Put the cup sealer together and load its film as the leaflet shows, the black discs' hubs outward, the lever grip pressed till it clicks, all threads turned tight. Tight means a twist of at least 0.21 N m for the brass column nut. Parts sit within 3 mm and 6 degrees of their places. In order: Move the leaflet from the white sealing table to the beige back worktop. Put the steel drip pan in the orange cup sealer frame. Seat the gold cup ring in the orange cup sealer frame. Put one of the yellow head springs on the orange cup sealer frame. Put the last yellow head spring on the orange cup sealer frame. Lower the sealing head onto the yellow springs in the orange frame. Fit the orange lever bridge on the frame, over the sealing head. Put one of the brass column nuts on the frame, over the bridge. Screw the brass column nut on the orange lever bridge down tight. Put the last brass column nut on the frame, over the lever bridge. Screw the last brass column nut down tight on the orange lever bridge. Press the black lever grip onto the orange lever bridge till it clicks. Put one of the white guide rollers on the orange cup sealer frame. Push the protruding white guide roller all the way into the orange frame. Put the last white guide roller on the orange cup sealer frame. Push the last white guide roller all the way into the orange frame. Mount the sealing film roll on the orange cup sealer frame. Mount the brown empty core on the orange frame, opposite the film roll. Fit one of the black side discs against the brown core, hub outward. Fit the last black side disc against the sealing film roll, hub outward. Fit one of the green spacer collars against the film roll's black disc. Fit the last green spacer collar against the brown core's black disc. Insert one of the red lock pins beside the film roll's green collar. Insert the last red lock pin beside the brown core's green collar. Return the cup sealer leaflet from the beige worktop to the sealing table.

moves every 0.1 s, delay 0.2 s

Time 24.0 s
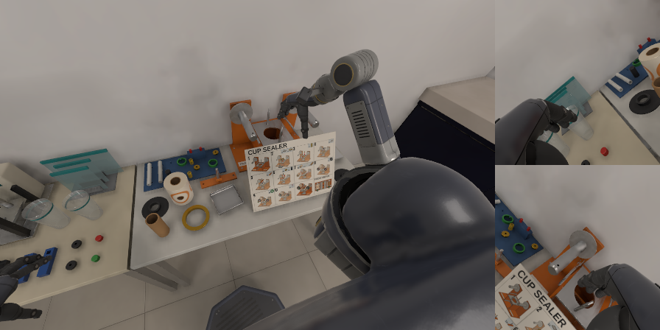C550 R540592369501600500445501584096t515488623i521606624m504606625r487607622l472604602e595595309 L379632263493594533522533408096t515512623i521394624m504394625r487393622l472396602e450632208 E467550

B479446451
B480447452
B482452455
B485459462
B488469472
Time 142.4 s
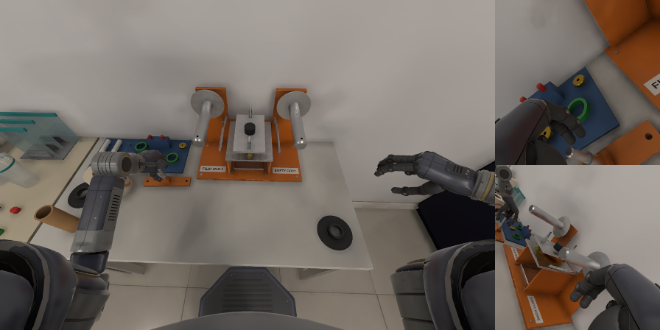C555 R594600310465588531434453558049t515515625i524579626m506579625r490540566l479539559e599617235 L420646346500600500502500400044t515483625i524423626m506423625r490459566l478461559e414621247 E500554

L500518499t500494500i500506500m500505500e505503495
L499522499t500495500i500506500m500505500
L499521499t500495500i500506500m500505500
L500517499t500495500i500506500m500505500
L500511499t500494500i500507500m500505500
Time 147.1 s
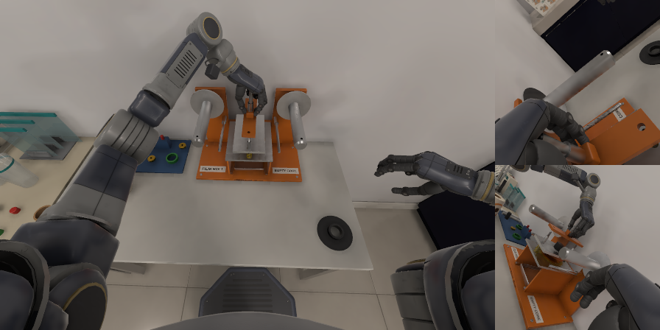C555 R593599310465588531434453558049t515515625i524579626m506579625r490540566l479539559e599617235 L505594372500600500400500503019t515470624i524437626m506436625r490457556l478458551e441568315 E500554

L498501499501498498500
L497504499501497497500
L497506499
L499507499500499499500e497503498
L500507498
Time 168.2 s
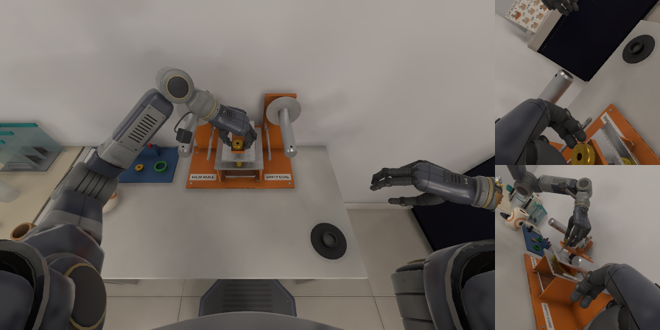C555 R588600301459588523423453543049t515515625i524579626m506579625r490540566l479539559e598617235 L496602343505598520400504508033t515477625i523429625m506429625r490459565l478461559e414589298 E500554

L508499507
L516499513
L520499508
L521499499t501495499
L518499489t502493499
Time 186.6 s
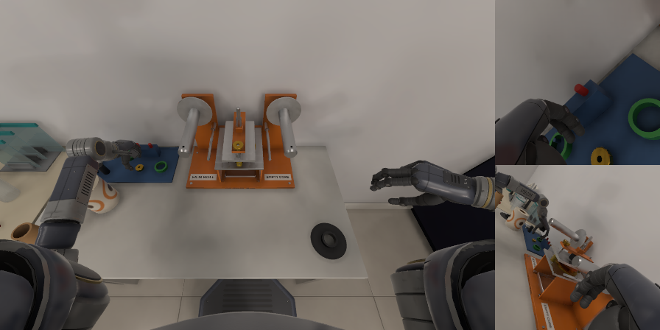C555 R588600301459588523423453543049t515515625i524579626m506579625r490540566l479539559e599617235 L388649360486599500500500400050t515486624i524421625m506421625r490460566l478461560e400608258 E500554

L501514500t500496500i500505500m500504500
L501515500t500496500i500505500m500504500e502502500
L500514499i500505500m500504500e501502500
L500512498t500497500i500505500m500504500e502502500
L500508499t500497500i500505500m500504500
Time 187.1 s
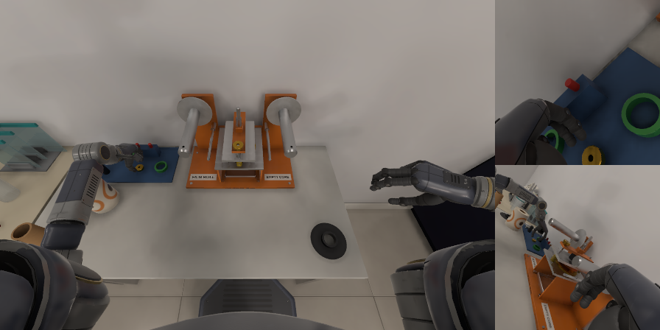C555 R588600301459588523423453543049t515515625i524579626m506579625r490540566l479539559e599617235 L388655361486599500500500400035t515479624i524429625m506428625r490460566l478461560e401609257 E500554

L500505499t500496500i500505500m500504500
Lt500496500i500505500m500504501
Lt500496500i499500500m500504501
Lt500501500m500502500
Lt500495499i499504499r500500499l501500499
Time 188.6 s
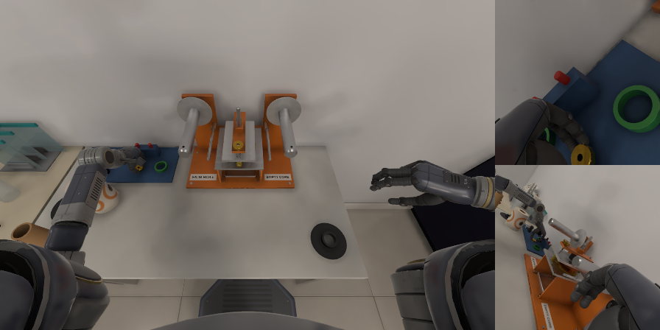C555 R588600302459588523423453543049t515515625i524579626m506579625r490540566l479539559e599617235 L388659361486599500500500400023t515474624i524437625m507435625r490460559l479460553e402610257 E500554

hold
hold
L500488499r500499499l500499499
L502474499
L509462497500501500500t502488497i498506499r500498499
L518455494500503500500
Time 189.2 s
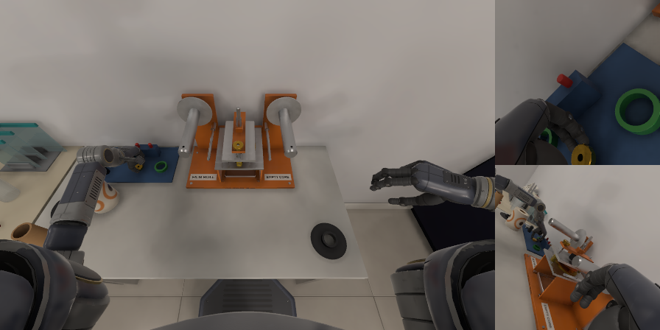C555 R588600301459588523423453543049t515515625i524579626m506579625r490540566l479539559e599617235 L389654360486599500500500400023t516474625i524437625m507435625r490459557l478459551e401609257 E500554

L526454492500505500500t502487497i498507498m499506498e491491500
L530456491500506500500t501486496i499508497e490490502
L532457491500506500500t501485496e491489505
L532457491500506500500
L532457491499506499500i499508498m500506498
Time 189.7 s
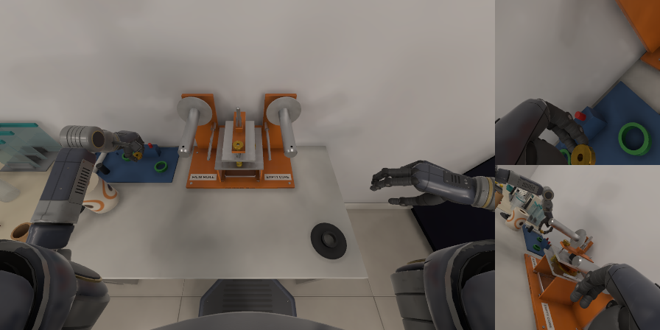C555 R588600301459588523423453543049t515515625i524579626m506579625r490540566l479539559e599617235 L402630357486599502492501400023t516474624i524436625m506435625r490457556l478459551e397605258 E500554

L532457491499506499500
L532457491500506500500
L532457491500506500500e492478520
L532457491499506500500e492475522
L532457491500506500500e495475525
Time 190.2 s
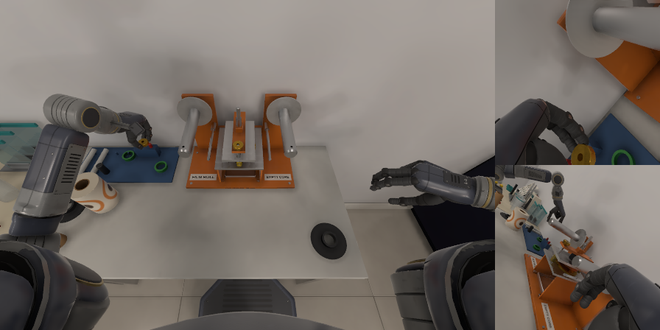C555 R588600301459588523423453543049t515515625i524579626m506579625r490540566l479539559e599617235 L420606353486599503480501402023t516473624i524436626m506435625r490457556l478458551e393596266 E500554

L534459492500507499500e499475527
L536461495499507499500e503473531
L540467502500507500500e508473534
L545475508500507500500e514476536
L547484515500507500500e519480535
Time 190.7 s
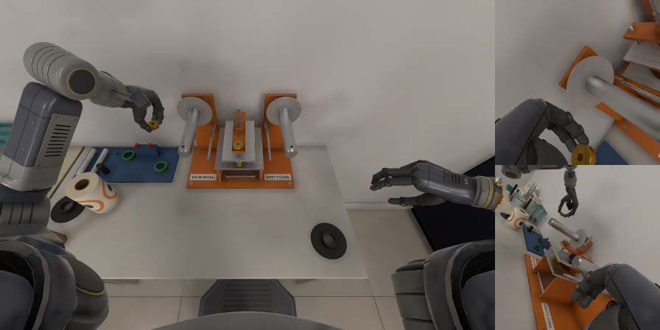C555 R588600301459588523423453543049t515515625i524579626m506579625r490540566l479539559e599617235 L437586350487599505469500405023t516473624i524436626m506435625r490457556l478458551e392584278 E500554

L547493520500507500500
L545502524500507500500
L543508526500506500500t500486496
L543510527501506499500
L543510528501506499500
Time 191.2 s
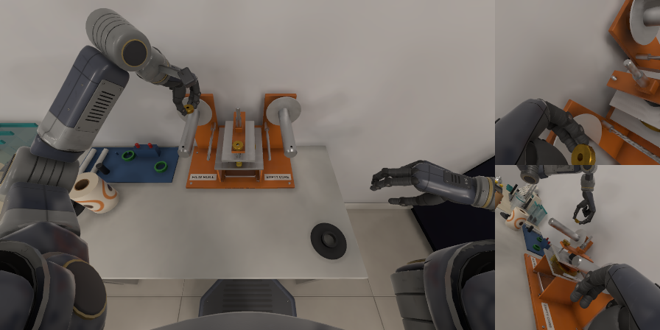C555 R588600301459588523423453543049t515515625i524579626m506579625r490540566l479539559e598617235 L465583362487599505456499410023t516473624i524436626m506435625r490457556l478458551e406574299 E500554

L542510528501506500500e531494520
L542510528501506500500e532493518
L541513527501506500500e533494516
L537516524501505500500
L523519516501503499500
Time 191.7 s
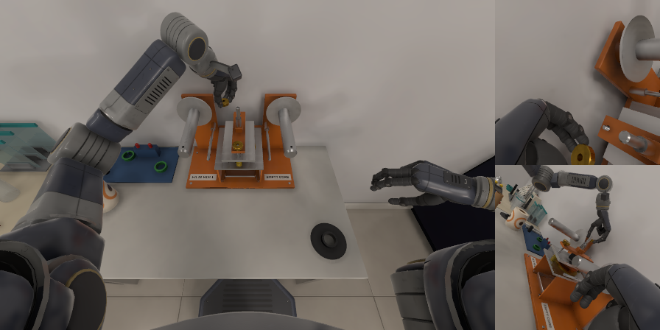C555 R588600301459588523423453543049t515515625i524579626m506579625r490540566l479539559e598617235 L489589378488599507446499416023t515473624i524437626m506435625r490457556l478458551e424571311 E500554

L508521507
L499514501
L498505499501500500500
hold
hold
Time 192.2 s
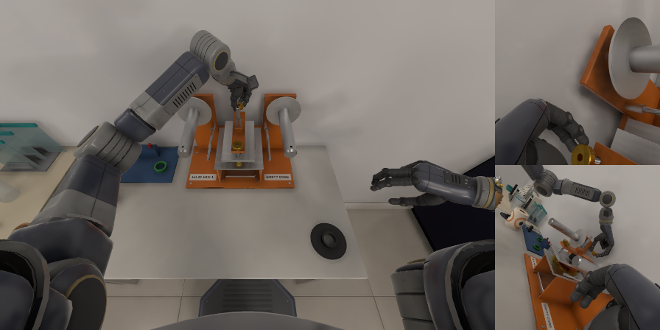C555 R588600301459588523423453543049t515515625i524579626m506579625r490540566l479539559e598617235 L496597383489599507444500417023t515473624i524437626m506435625r490457556l478459551e430573312 E500554

L499503499501500498500
L498506499501500497500
L498507498
L498506499
L499506499
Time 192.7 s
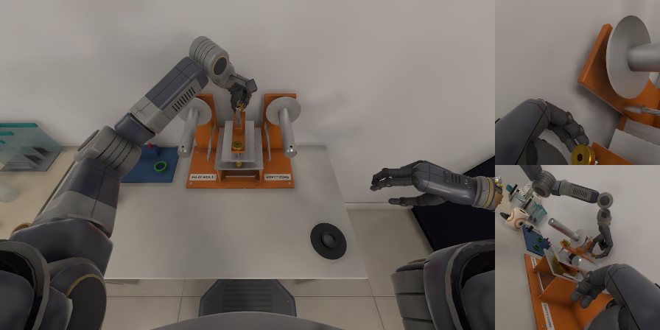C555 R588600301459588523423453543049t515515625i524579626m506579625r490540566l479539559e598617235 L496599383491599509444502417023t515473624i524437626m506435625r490457556l478458551e429576311 E500554

L499505499
hold
hold
L499500499500520500500
L498500498500539500500
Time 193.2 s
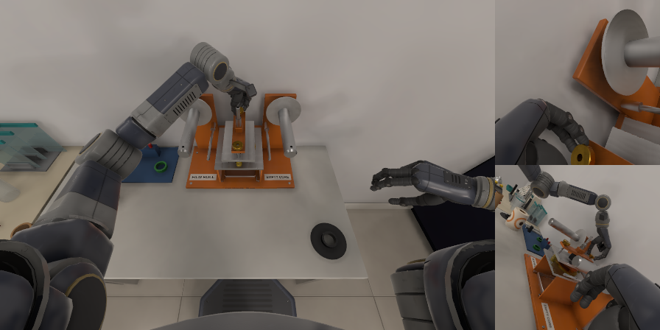C555 R588600301459588523423453543049t515515625i524579626m506579625r490540566l479539559e598617235 L496602383491599509444502417023t515474624i524437625m506435625r490457556l478459551e429577310 E500554

L498499498500545500500
L498499499500546500500
L498500499500545500500
L498500499500542500500
L499499499500527499500
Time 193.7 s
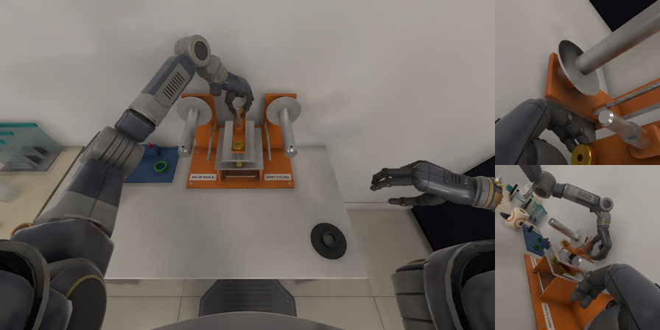C555 R588600301459588523423453543049t515515625i524579626m506579625r490540566l479539559e598617235 L495602383499599512401501483022t516474624i524437626m506435625r490457556l478459551e433574313 E500554

L500499499500510499500
hold
hold
L500500499504500500500t500488497i498507498m501505498
L500501498507500499500t500496499i499503499m500502499e487508496
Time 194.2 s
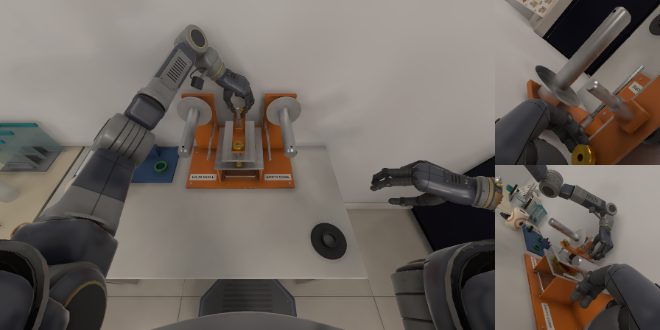C555 R588600301459588523423453543049t515515625i524579626m506579625r490540566l479539559e598617235 L496601383503599512400502508023t516474624i524437626m506435625r490457556l478458551e439570315 E500554

L499501498508500498500t500501500i500499500m500499500
L499502498508500498500t500501500i500498500m499498500
Lt500502500i500496500m500496500
L499500499502500499500t500502500
hold
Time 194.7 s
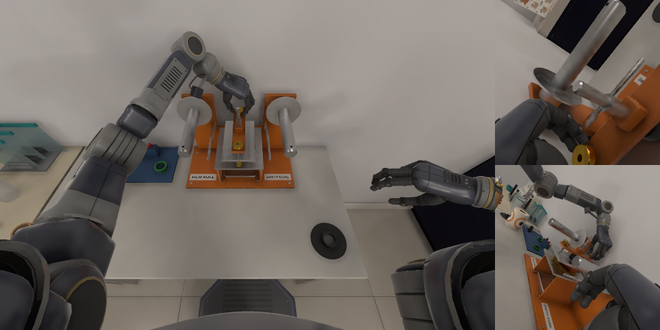C555 R588600301459588523423453543049t515515625i524579626m506579625r490540566l479539559e598617235 L496602383505597524400503508028t517477624i524434626m506433625r490457556l478458551e432575312 E500554

Lt500502500
Lt500501500
Lt499499500i500497500m500499500r500501502l500501501
Lt499498500r500501504
L498499498l501502505
Lt499499500r500501506l500500504
Ll500500503
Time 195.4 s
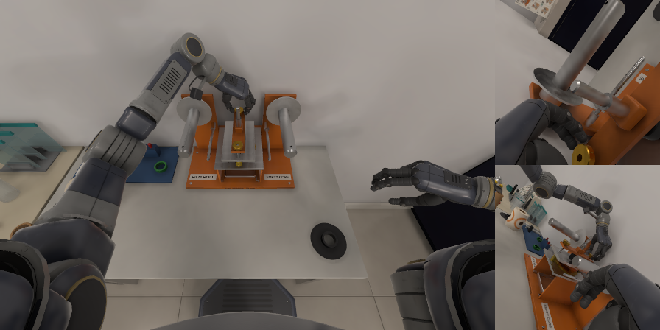C555 R588600301459588523423453543049t515515625i524579626m506579625r490540566l479539559e598617235 L496602383506597525400504508032t516478624i524430626m506430625r490458558l478459552e432576312 E500554

L499500499r500501504l500500502
hold
L503500503r500500502l500500502
L511499510
L518499510
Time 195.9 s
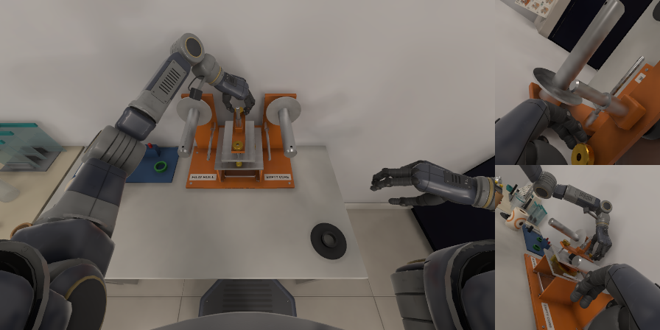C555 R588600301459588523423453543049t515515625i524579626m506579625r490540566l479539559e598617235 L495602383506597525400504508032t515477624i524430626m506430625r490460565l478460557e433575312 E500554

L522500504l501501501
L521499494t501494500l501501501
L516498483500500500500t503492499
L507499477t507491499
L495500476t511493500
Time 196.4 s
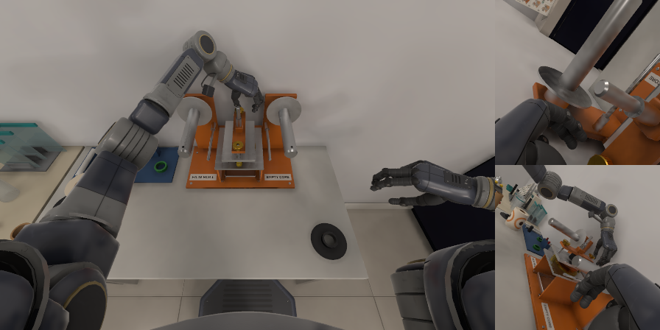C555 R588600301459588523423453543049t515515625i524579626m506579625r490540566l479539559e598617234 L504602385506597525400504508037t508482624i524430626m506430625r490460566l479461559e439574313 E500554

L484501483t510500501
L478501494t505502501e484504495
L480501504t500504501e491498498
L486500513t497505501e501492502
L494499518t494505501
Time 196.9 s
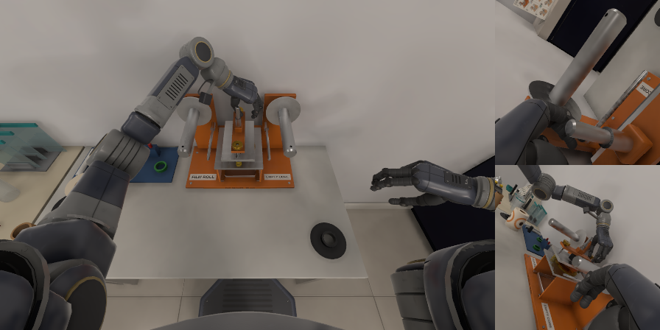C555 R588600301459588523423453543049t515515625i524579626m506579625r490540566l479539559e598617235 L500602379505597525400504508026t521471624i524430626m506430625r490460566l479461559e431578311 E500554

L504500519t491505500
L514500514t490500499
L521499505t493496499
L521498494t496493499
L515498484t500494499
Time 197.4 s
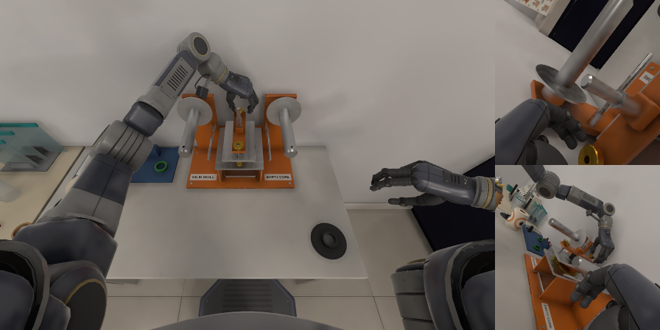C555 R588600301459588523423453543049t515515625i524579626m506579625r490540566l479539559e598617234 L500603387505597524400504508037t513482625i524430626m506430625r490460566l479461559e439573314 E500554

L507498478t505492500
L495499477t509494500
L485502483t511499501
L478502493t509504501
L479502504t505507502
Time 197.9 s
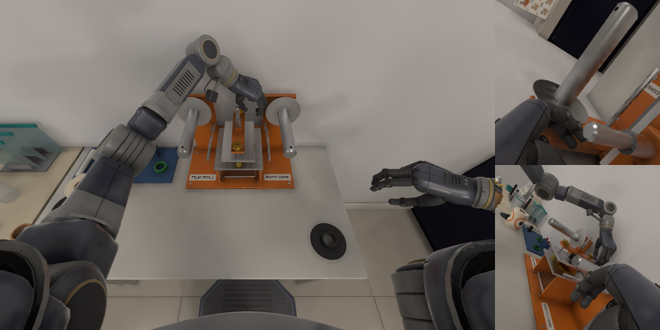C555 R588600301459588523423453543049t515515625i524579626m506579625r490540566l479539559e598617234 L505602380505597525400503509025t509470623i524430626m506430625r490460566l479461559e435577312 E500554

L484501514t501509502
L492500519t496510502
L503500520t493509501
L514501515t491503500
L521499505t491498500e515491505
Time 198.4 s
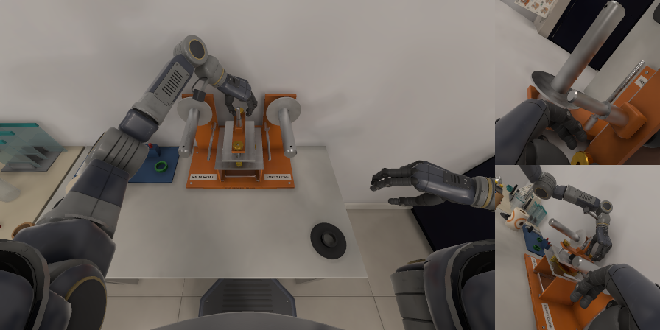C554 R588600302459588523423453543049t515515625i524579626m506579625r490540566l479539559e598617235 L497603384505597524400504508035t523480625i524430626m506430625r490460566l479461559e436575313 E500554

L521498494t494494499
L516498483t498491499
L508498477t503489499
L497499476t510489500
L485501482t513496501
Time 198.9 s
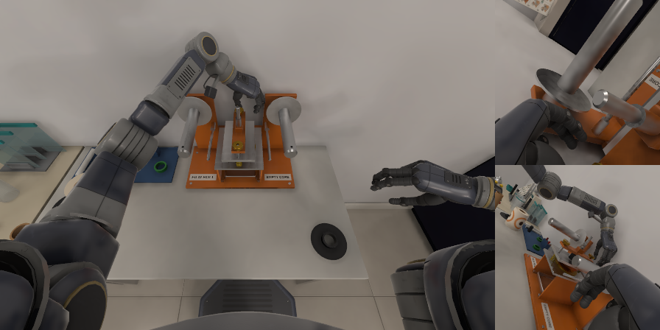C555 R588600301459588523423453543049t515515625i524579626m506579625r490540566l479539559e598617234 L505602383506597525400504508036t503481623i524430626m506430625r490460566l479461559e437575313 E500554

L478502492t511502502
L478502504t506506502
L484501514t501508502
L494500518t498507501
L504500519t494507501
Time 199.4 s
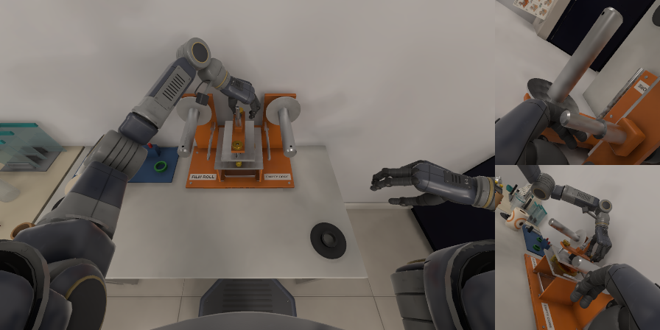C555 R588599301459588523423453543049t515515625i524579626m506579625r490540566l479539559e599617235 L498603380506597525400504508026t522471624i524430626m506430625r490460566l479461559e432577312 E500554

L514500515t492502500
L521499506t491497499
L521498494t493493499
L517498483t497488498e497505498
L508499477t503488499
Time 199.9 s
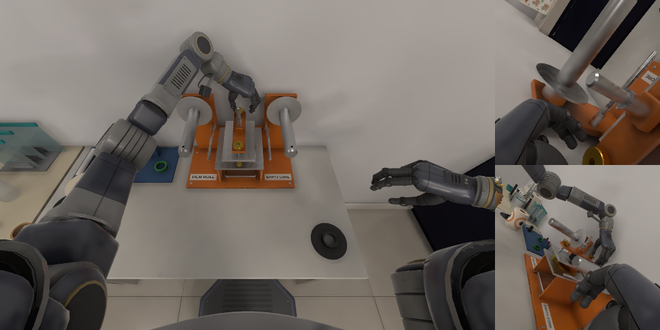C555 R588600301459588523423453543049t515515625i524579626m506579625r490540566l479539559e599617234 L502603387505597525400503508041t512486625i524430626m506430625r490460566l479461559e440573314 E500554

L497499476t510489500
L485501482t512496501
L478502493t509502501
L478502504t505505501
L481501514t501507501
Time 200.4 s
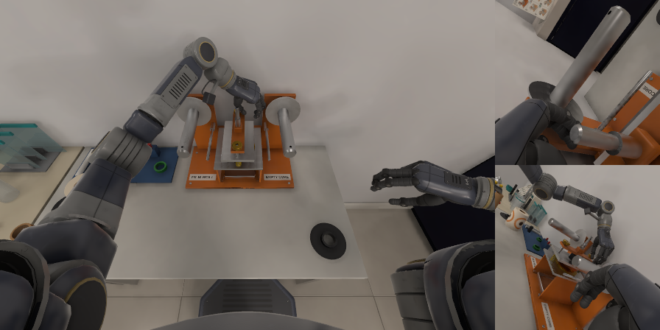C555 R588600301459588524423453543049t515515625i524579626m506579625r490540566l479539559e598617235 L502602378505597525400503508023t516468623i524430626m506430625r490460566l479461559e431578311 E500554

L486500515t497509501
L494500508t493508501
L499499501t493505501
Lt497501500
Lt498499500
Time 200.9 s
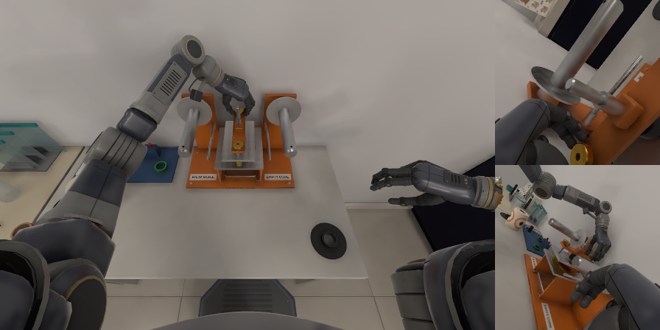C555 R588600301459588523423453543049t515515625i524579626m506579625r490540566l479539559e598617235 L495603383505597525400504508032t517477624i524430626m506430625r490460566l479461559e432576311 E500554

hold
L500500501t500499500
L506500510
L513499517
L521499511t500499500
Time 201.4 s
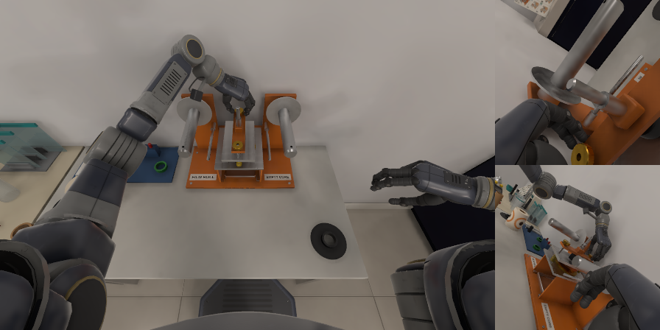C555 R588600301459588523423453543049t515515625i524579626m506579625r490540566l479539559e598617235 L496603384505597525400503508032t515477624i524430626m506430625r490460566l479461559e434575313 E500554

L525499500
L518499486e500504499
L507499477e486511495
L495501475t503499500e480514493
L487501478t506502501
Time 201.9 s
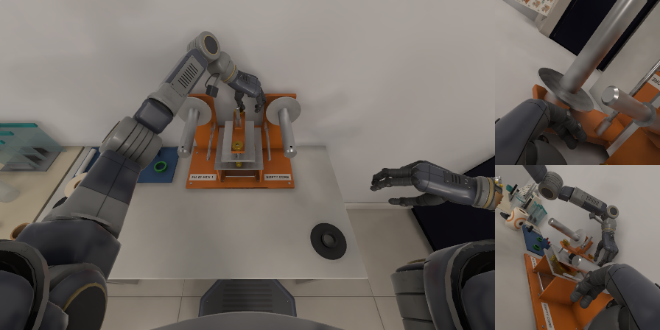C555 R588600301459588523423453543049t515515625i524579626m506579625r490540566l479539559e598617234 L505603386505597525400503508032t512477624i524430626m506430625r490460566l479461559e440573314 E500554

L480502488
L477502499t504507501
L480501510t500507501
L486500517t497507501
L497500519t493507501
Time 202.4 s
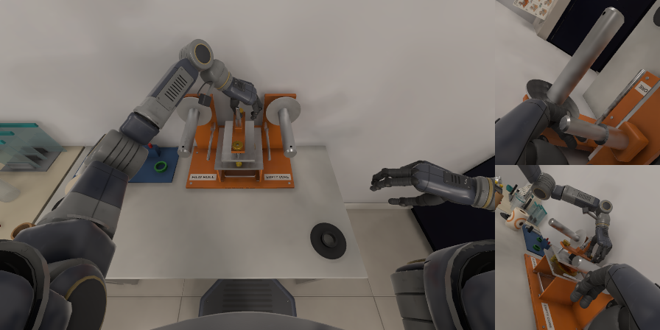C555 R588600301459588523423453543049t515515625i524579626m506579625r490540566l479539559e598617235 L499603379506597525400504508028t521473624i524430626m506430625r490460566l479461559e432578311 E500554

L508501518t491504500
L516500510t491498499
L520499500t494494499
L517498489t498492499
L511498480t502491499
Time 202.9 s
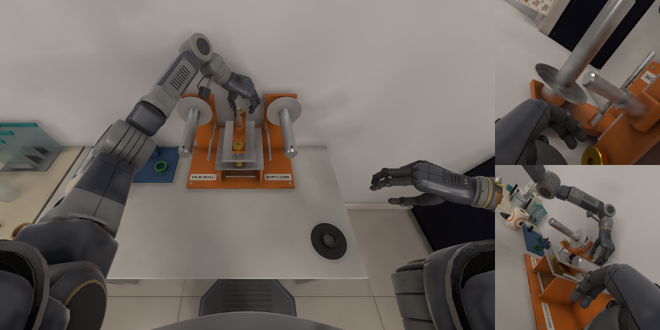C555 R588600301459588523423453543049t515515625i524579626m506579625r490540566l479539559e598617234 L502604386505597524400503508040t512485625i524430626m506430625r490460566l479461559e440573314 E500554

L500499477t507491500
L489500478t511495501
L480501488t510501501e481506494
L476502499t507504501
L480501510t503505501
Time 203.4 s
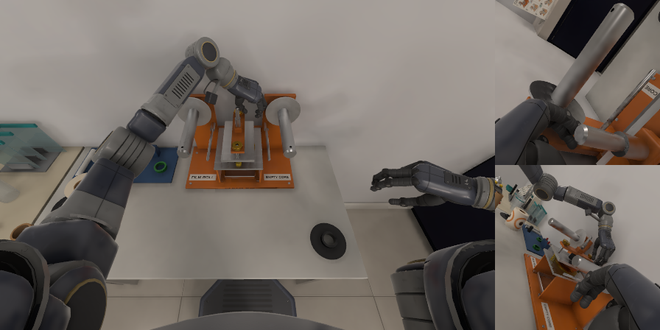C555 R588600301459588523423453543049t515515625i524579626m506579625r490540566l479539559e598617235 L503603378505597525400503509026t514471623i524430626m506430625r490460566l479461559e432578311 E500554

L486501517t499508502
L497500520t494509502
L507501519t492508502
L517501512t491501500
L522500501t491495499
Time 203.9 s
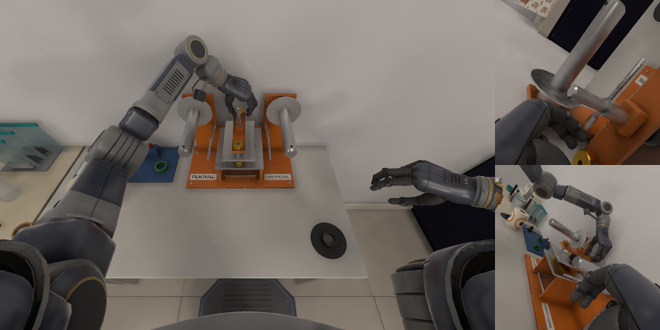C554 R588600302459588523423453543049t515515625i524579626m506579625r490540566l479539559e599617235 L498603385505597524400503508037t523482625i524430626m506430625r490460566l479461559e437574314 E500554

L519499488t492489499
L513498479t496485499
L505497473t505483499
L498497470t514480499e480512492
L487498476t520479500
